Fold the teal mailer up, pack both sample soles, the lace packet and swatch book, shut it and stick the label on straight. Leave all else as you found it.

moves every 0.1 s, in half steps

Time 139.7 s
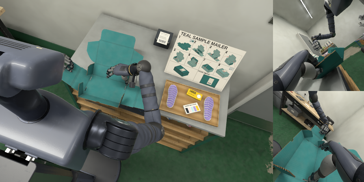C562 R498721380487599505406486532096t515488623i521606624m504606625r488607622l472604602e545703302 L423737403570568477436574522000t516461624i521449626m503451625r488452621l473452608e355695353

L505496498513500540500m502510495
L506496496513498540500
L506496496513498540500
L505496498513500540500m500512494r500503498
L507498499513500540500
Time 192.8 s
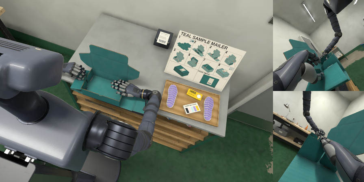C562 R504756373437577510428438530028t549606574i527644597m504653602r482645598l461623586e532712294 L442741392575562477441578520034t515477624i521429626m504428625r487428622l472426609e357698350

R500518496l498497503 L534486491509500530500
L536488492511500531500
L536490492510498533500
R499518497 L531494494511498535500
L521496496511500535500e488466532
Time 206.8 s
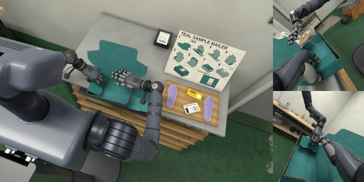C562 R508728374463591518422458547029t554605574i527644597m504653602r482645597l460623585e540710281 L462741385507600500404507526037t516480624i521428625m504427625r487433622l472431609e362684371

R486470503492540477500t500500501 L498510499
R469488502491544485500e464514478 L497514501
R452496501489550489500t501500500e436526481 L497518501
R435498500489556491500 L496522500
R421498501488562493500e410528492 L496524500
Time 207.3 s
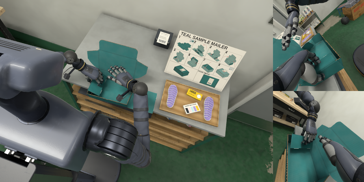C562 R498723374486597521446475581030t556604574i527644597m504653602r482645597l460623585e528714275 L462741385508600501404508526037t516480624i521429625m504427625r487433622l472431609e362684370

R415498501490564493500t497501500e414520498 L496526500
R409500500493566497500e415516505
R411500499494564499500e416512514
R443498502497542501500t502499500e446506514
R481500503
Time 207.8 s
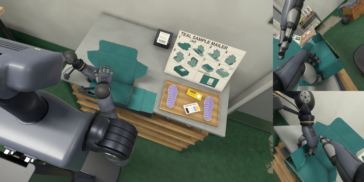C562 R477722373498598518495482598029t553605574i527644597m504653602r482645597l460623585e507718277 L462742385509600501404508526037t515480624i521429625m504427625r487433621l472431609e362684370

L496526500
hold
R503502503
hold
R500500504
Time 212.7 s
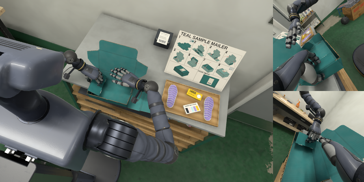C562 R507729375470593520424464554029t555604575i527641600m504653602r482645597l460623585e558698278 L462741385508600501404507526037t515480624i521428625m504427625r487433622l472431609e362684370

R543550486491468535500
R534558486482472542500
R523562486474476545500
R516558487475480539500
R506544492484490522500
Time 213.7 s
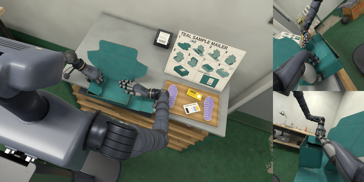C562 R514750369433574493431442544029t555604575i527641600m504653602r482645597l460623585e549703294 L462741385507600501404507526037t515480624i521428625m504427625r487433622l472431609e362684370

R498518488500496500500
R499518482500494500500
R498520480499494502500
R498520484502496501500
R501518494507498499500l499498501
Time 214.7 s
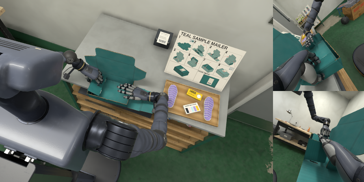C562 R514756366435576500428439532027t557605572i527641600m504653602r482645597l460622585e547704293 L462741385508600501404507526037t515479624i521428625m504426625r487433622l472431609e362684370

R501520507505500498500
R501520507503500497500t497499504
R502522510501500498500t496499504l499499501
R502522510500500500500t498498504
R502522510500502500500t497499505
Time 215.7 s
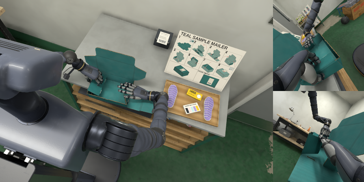C562 R515757369436577507427437525027t556605572i527641600m504653602r482645597l461624584e546704296 L462741385507600501404507526037t515479624i521428625m504426625r487433622l472431609e362684370

Rt497497506
R500516500487502499500t496497506l498497503 L499504502t501495500i500503500
R499508493474502504500t496497506 L499496502t500499500i500501500m500501500r500501500
R497500488462502508500 L500484500t500501500i500499500m500499500r500499500l500499500
R493494486457500510500 L501470503t500503500i500497500m500497500r500497500l500497500
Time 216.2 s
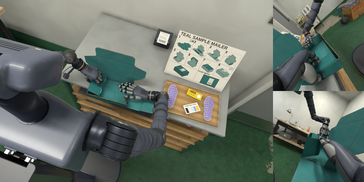C562 R515756368435576501428438531030t554602577i527641600m504653602r482645597l460623585e547704295 L461741385507600500404506526037t515479624i521428625m504427625r487433622l472431609e361684371

R494492484455500509500t500501499 L501458503499498502500t500504500i500496500m500495500r500495500l500496500
R494492482452500510500t502503496 L498444504499494508500t500506500i500494500m500494500r500492500l500493500
R496494483457502510500 L497440501499486513500t500513500i500487500m500487500r500482500l500481500
R498502488t502501497 L498456499498478510500t500519500i500480500m500481500r500475500l500477497
R499510493483500504500 L499478493498470506500t500524499i500477500m500476500r500476500l500479494
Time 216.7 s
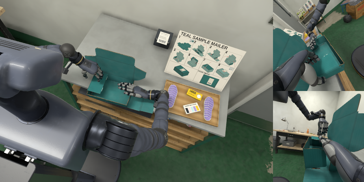C562 R514750364430569480432446550028t555604575i527641600m504653602r482645597l460623584e549703295 L461727385501600500402501518060t515491625i521416626m503415625r487417622l472414610e360679374

Rl498497503 L500492485498460504500t500518498r500484499l501489495
L501498477499452502500i500491498r500490499l500492496
L504500471500446500500r500494500l499495497
L507500468500440500500
L510500467500440500500
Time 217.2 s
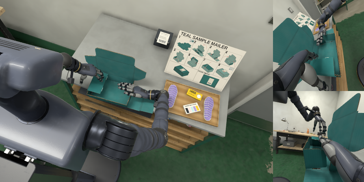C562 R514750364430568479432446550029t555604574i527641600m504653602r482645597l460623585e549703295 L461725377499600499405499470096t515512623i521396625m503394625r487393622l472398604e358685368

L511500470500442500500
L511506470500446500500e536550472
Re501498507 L513514469499448502500e546552469
L519522467499448502500e556556461
L522530464499448502500e562558452
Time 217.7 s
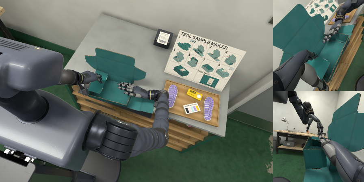C562 R513750364430568478432446550029t555604574i527642600m504653602r482645597l460623585e549702295 L464727369500600499433499426096t515512623i521396625m503394625r487393622l472399604e369699359

L523536462499448502500e564558447
L521534466502454501500e559548449
L514520482502474501500
L504508495499492502500
hold
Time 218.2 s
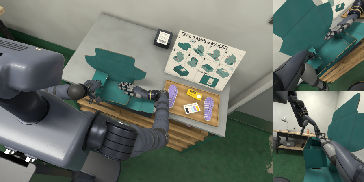C562 R514750364430568479432446550029t555604574i527642599m504653602r482645597l460623585e549702295 L468733362500600499460499408096t515512623i521396625m503394625r487393622l472399604e380709349

R498514495490500502500
hold
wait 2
L502500501
hold
hold
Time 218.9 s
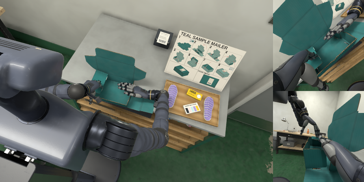C562 R513750364430568479432446550029t555604574i527642599m504653602r482645597l460623585e549702295 L468733361500600499460499409096t515512623i521396625m503394625r487393622l472399604e380709349

Rl499498503
hold
R500514496
Rl499496505
Rl499495505
Rl499495505
hold
Rl498499500
Rl498500500
Rl498500500
Rl498499501
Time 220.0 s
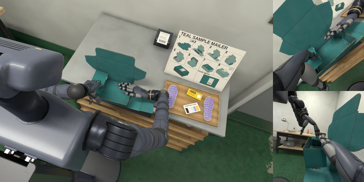C562 R514750364430568479432446550029t555604574i527642599m504653602r482645597l460623584e549702295 L468733361500600499460499409096t515512623i521396625m503394625r487393622l472398604e380709349

Rl498498502
Ri500502497
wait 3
Rl498497503
hold
hold
Rl498497503
hold
Rl498497503
Rl498497503
hold
Rl498497504
hold
Rl498498502
Rl498499502
Ll500498499
hold
Rl498498502
hold
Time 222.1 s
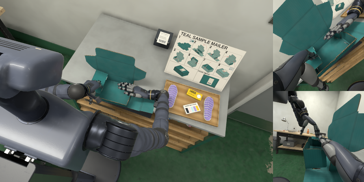C562 R514750364430568479432446550029t555604574i527641600m504653602r482645597l460623585e549702295 L468733361500600499460499409096t515512623i521396625m503394625r487393622l472396602e380709349

hold
hold
Rl498497503
hold
hold
Rl499498503
hold
hold
Rl498497503
hold
Rl498497503
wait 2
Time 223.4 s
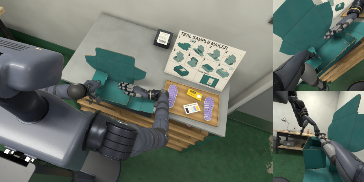C562 R514750364430568479432446549029t555604574i527641600m504653602r482645597l461622586e549702295 L468733361500600499460499409096t515512623i521396625m503394625r487393622l472396602e380709349

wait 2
Rl498498500
hold
Rl497499500
Rl497499499
Rl497500498
Rl497500497
Rl497501497
Rl498501497
Rl498500498
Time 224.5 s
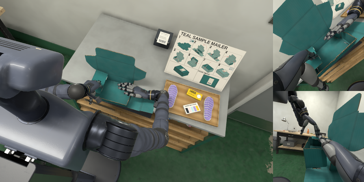C562 R514750363430568479432446550029t555604574i527641600m504653602r482645597l459624582e549702295 L468733361500600499460499409096t515512623i521396625m503394625r487393622l472396602e380709349

hold
hold
Rl499498503
hold
Rl499497504
Rl499497504
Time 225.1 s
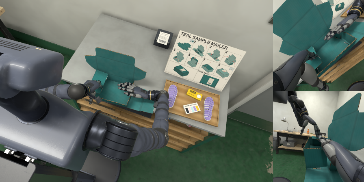C562 R513750363430568478432446550029t555604574i527642599m504653602r482645597l460624582e549702295 L468733361500600499460499409096t515512623i521396625m503394625r487393622l472396602e380709349

Rl499497504
Rl499497504
Rl499497504
Rl499497504
Rl498497504
Rl498497504
Rl498497504
Rl498497504
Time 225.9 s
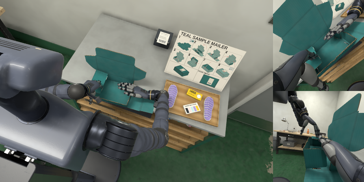C562 R513750364430568479432446550029t555604574i527642599m504653602r482645597l460623585e549702295 L468733361500600499460499409096t515512623i521396625m503394625r487393622l472396602e380709349

Rl498497504
hold
hold
hold
hold
hold
hold
hold
Rl498498502
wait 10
Rl497497503
hold
hold
hold
Rl498497502
hold
Rl499498502
Rl499497503
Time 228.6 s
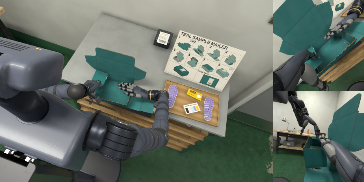C562 R513750364430568479432446550029t555604574i527642599m504653602r482645597l460621586e549702295 L468733361500600499460499409096t515512623i521396625m503394625r487393622l472396602e380709349

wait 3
Rl499498503
Ri500501498
hold
Ri500502497l498499501
Ri500503497
hold
Ri500503497l498499502
Ri500502497
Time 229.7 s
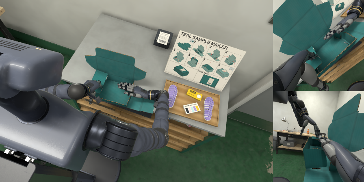C562 R513750364430568479432446550030t555604574i527644597m504653602r482645597l460624584e549702295 L468733361500600499460499409096t515512623i521396625m503394625r487393622l472396602e380709349

hold
Rl498498502
Ri500501498
Ri500501498
Rl498498503
Rl498497503
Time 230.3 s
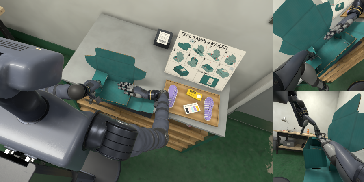C562 R514750364430568479432446550029t555604574i526641600m504653602r482645597l460625583e549702295 L468733361500600499460499409096t515512623i521396625m503394625r487393622l472396602e380709349

Rl499495505
Rl499494507
Rl499494506
Rl498498501
Rl498499499
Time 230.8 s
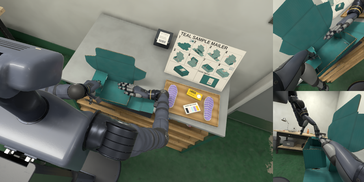C562 R514750364430568479432446550028t555604574i526641600m504653602r482645597l461620588e549702295 L468733361500600499460499409096t515512623i521396625m503394625r487393622l472396602e380709349

Rl497500498
Rl498498501
Rl498499501
hold
hold
Rl498498503
hold
Rl498497504
Rl498498503
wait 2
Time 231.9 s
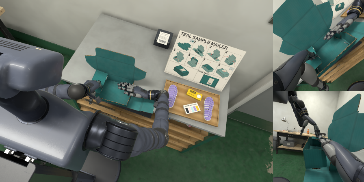C562 R513750364430568479432446550028t555604574i526641600m504653602r482645597l460624584e549702295 L468733361500600499460499409096t515512623i521396625m503394625r487393622l472396602e380709349

Rl498499501
Rl498498502
hold
hold
hold
Rl498497503
hold
Rl498496503
Rl498496503
Rl499497503
Rl498499502
hold
Rl498497503
hold
hold
Rl499497504
Rl499497504
Rl498497503
Rl498498502
hold
Rl498499501
hold
hold
hold
Rl498498502
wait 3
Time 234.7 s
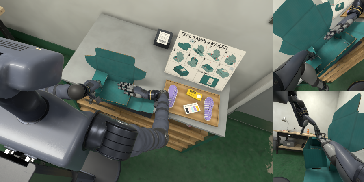C562 R513750364430568479432446550029t555604574i526642599m504653602r482645597l460623585e549702295 L468733361500600499460499409096t515512623i521396625m503394625r487393622l472396602e380709349

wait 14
Rl497497503
hold
hold
hold
Rl498498503
hold
Rl499497503
Rl499497503
Rl499498502
Rl499498502
hold
hold
hold
hold
Rl498498502
hold
hold
hold
hold
hold
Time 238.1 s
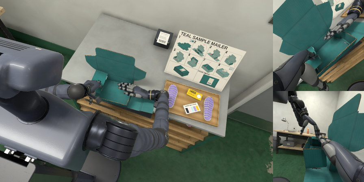C562 R514750364430568479432446550029t555604574i526642599m504653602r482645597l460623585e549702295 L468733361500600499460499409096t515512623i521396625m503394625r487393622l472396602e380709349

L493504525509512495500
L486510548517524492500
L484514543514524493500
L490518528506516496500
Rl497498502 L496522516503510499500
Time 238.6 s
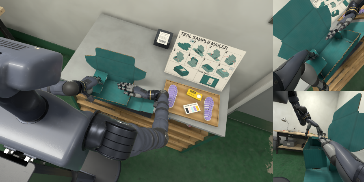C562 R513750364430568479432446550029t555604574i526642599m504653602r482645597l460623585e549702295 L465736370505600508445509417096t515512623i521396625m503394625r487393622l472396602e369703352

L501526509501506498500
L502526505m501499500
Rl498498503 L499524506
L500520511
L503518514
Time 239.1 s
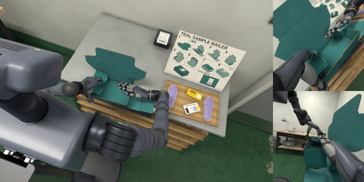C562 R513750364430568479432446550029t555604574i526642599m504653602r482645597l459624584e549702295 L465739371508599510444512418096t515512623i521396625m505393624r488393622l472396602e367703352

Rl499497503 L503516519
L502516520r500500499e506494516
Rl499497503 L502516520m498501501e506494516
Rl499498502 L501518522493498506500m497501502
L501516522m497503502
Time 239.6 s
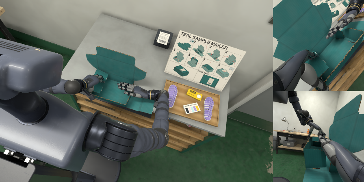C562 R513750364430568479432446549029t555604574i526642599m504653602r482645597l460622587e549702295 L466740376507599510443512418096t515514622i521396625m505391624r488392621l472396602e368702354

R500518496490500502500 L501516518491498505500t500498501r500502501
R502524501498500499500l498499500 L501518513t500498501m498505502r500501501
R502530505508502497500
R501532509514502497500l498500499 Lt500494502m498504502
R501532509514500497500l498500499 L497518507m498504502
